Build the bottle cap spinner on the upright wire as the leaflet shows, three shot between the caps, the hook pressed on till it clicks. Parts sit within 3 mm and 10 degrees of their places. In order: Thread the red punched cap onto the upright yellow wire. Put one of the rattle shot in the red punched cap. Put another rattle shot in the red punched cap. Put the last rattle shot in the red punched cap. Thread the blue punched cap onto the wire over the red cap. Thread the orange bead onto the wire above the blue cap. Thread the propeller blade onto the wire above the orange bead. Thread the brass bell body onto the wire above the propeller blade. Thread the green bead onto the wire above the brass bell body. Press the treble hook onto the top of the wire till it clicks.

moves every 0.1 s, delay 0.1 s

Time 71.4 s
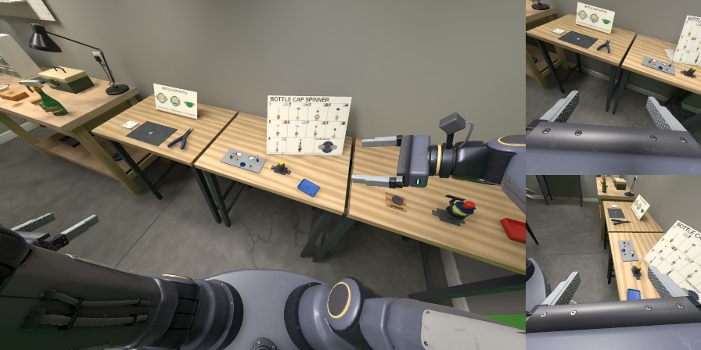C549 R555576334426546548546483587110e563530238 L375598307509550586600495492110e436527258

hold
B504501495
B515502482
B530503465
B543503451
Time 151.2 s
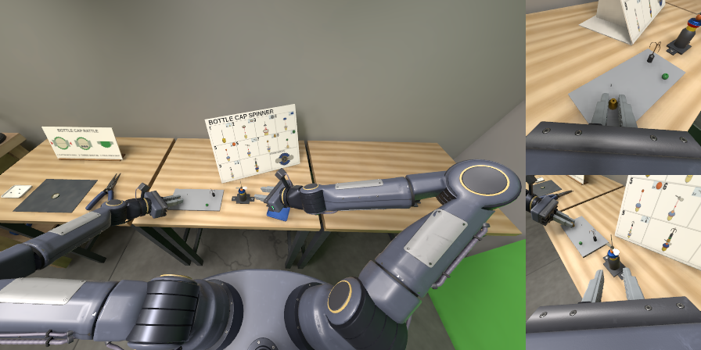C549 R491635349434557548558500581031e598567304 L404663361559556558570500428015e363585263

hold
L501493499
L503481499500502500500
L511470500500504500500
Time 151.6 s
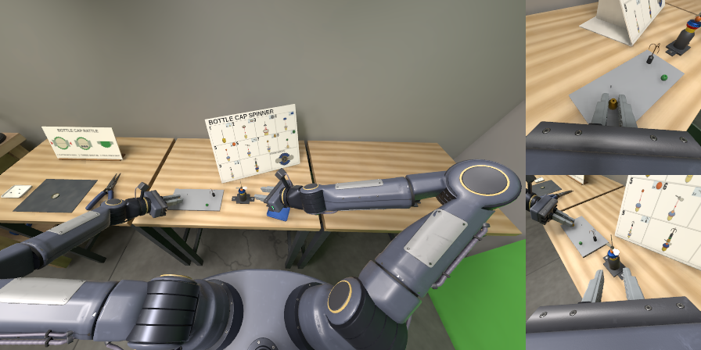C549 R491635349434558548558500581031e598567304 L404661361559557557569500428015e364584263

L522464500500505500500
L531463500500506500500e511475503
L538465501500506500500e511478506
L542470501500507500500
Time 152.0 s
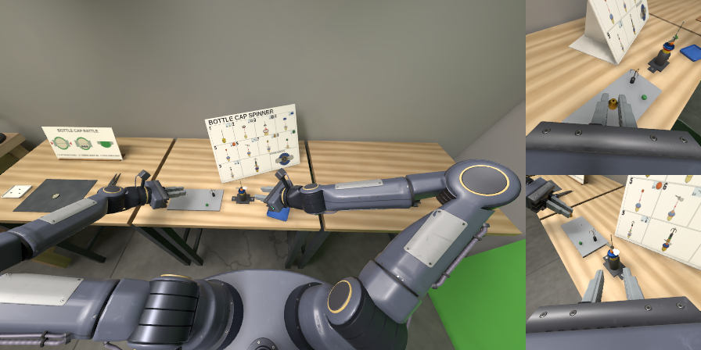C549 R491635349434557548558500581031e598567304 L414646361563557552564500423015e368574264

L545474501500508499500
L547478501500508499500
L549480501501507500500
L548483501501507500500
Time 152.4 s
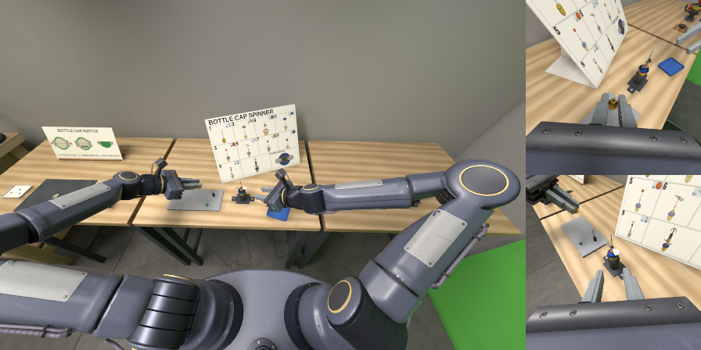C549 R491636349434558548558500581031e598567304 L434635362569557545554500416015e373565269

L548485500500508500500e508494521
L550486501500508500500
L550489501500507500500
L547493500500507500500
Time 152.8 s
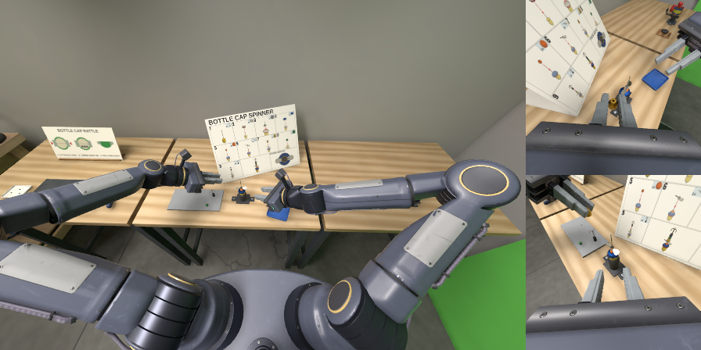C549 R491636349434558548559500581031e598567304 L456629363574557536544500410015e378561278

L541496500500506500500
L531500500501506500500
L521505500501505500500
L512506500500504499500
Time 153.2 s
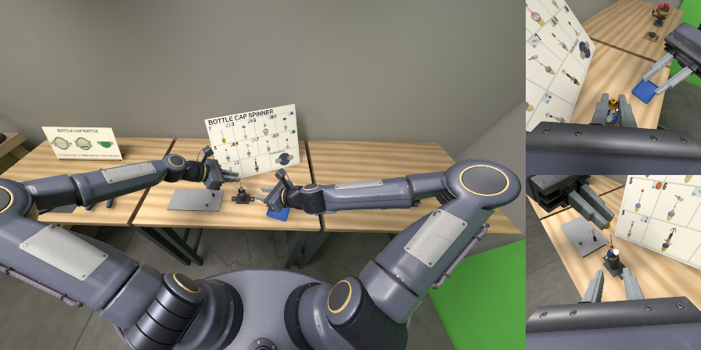C549 R491636349434557548559500581031e598567304 L472629363577557529535500406015e383560290

L504503499
hold
hold
hold
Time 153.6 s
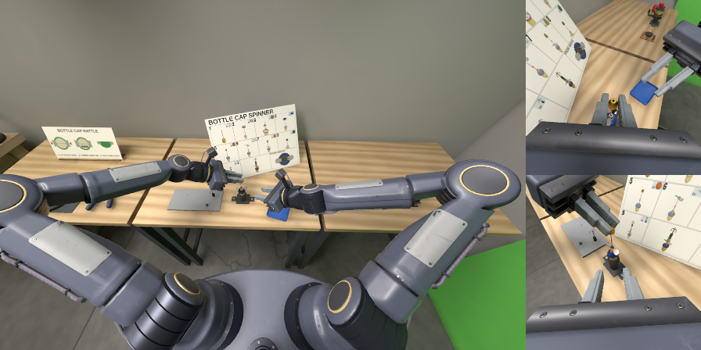C549 R491636349434557548558500581031e598567304 L474630363578556527533500406015e383562293

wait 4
L499501499
L499503499
L500504499
L500505498
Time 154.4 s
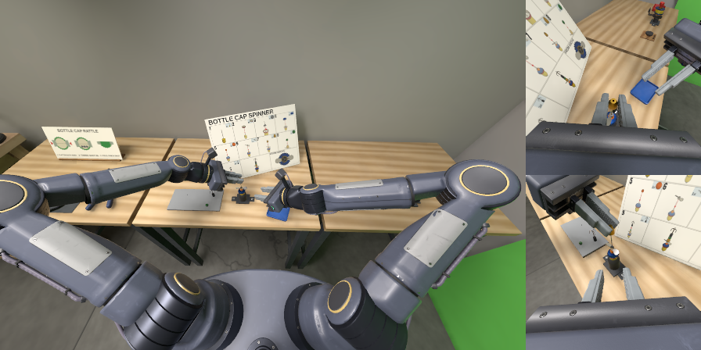C549 R491636349434557548558500581031e598567304 L474631363578556527533500406015e383563293

L500504498
L500502499
hold
hold
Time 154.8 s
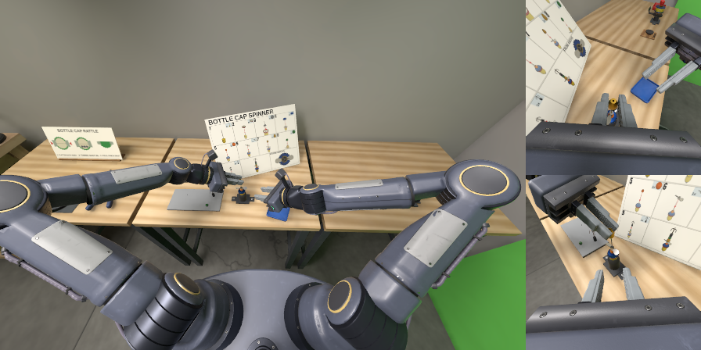C549 R491636349434557548558500581031e598567304 L474633363578556527533500406015e382564294

L501510499
L501520499
L501520499
L500514499
